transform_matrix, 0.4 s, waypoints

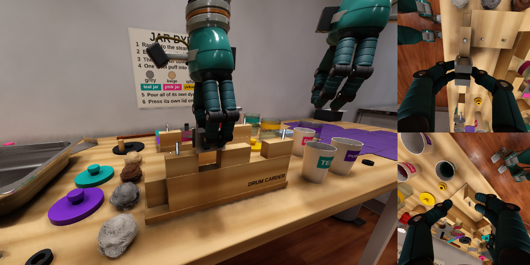R 382 -328 1063, 12 5 -99, -76 64 -6, 41, tips 0 -30 146, 12 28 146, -12 28 146. L 406 -113 1004, -3 -2 -100, 100 2 -3, 21, tips 0 18 145, 12 -19 146, -12 -20 146. Base. Head -18 17. Camera 197 -29 1080, 91 -29 -30, -31 -95 0
right matrix: -0.634 -0.763 0.124 0.382 -0.764 0.643 0.048 -0.328 -0.116 -0.065 -0.991 1.063; gripper: 0.041; thumb: 0.000 -0.030 0.146; index: 0.012 0.028 0.146; middle: -0.012 0.028 0.146
left matrix: -0.016 0.999 -0.027 0.406 1.000 0.016 -0.015 -0.113 -0.015 -0.027 -1.000 1.004; gripper: 0.021; thumb: 0.000 0.018 0.145; index: 0.012 -0.019 0.146; middle: -0.012 -0.020 0.146
base: 0.000 0.000 0.000
head: -0.312 0.300

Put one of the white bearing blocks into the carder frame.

right index: 0.012 0.029 0.147; middle: -0.012 0.029 0.147
left matrix: -0.016 0.999 -0.028 0.406 1.000 0.016 -0.015 -0.113 -0.015 -0.028 -1.000 0.995; gripper: 0.006; thumb: 0.000 -0.009 0.131; index: 0.012 0.004 0.135; middle: -0.012 0.004 0.135
